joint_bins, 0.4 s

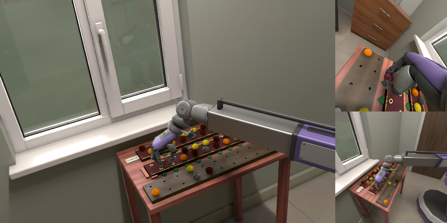R joints -43 94 258 28 -68 -50, 573 619 74, 0 0 -100, 2 100 0, 20, tips 15 28 122, 24 63 123, 6 63 123, -8 29 68, -17 30 59. Torso joints 468. Camera -427 711 804, 88 -11 -46, -19 -98 -12

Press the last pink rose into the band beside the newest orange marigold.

148 127 154 136 119 109 15 128 128 128 128 128 128 128 128 128 128 128 126 128 129 127 128
